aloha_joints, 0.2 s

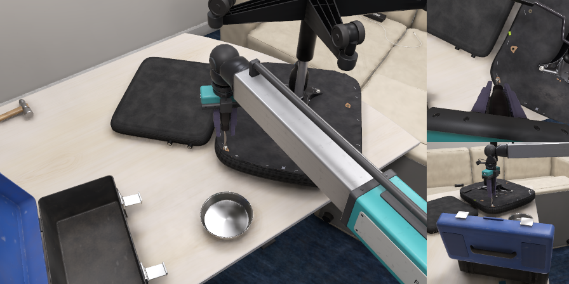R joints 3 88 360 0 -88 -154, 931 -40 150, 1 0 -100, -48 -88 0, 32. Torso joints 685. Camera 239 413 1070, 56 -33 -76, -54 -84 -3
[0.044, 1.540, 0.360, -0.002, -1.530, -2.687, 0.25, 0.685]

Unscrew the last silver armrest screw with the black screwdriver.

[0.045, 1.540, 0.361, 0.000, -1.538, -2.895, 0.00, 0.685]
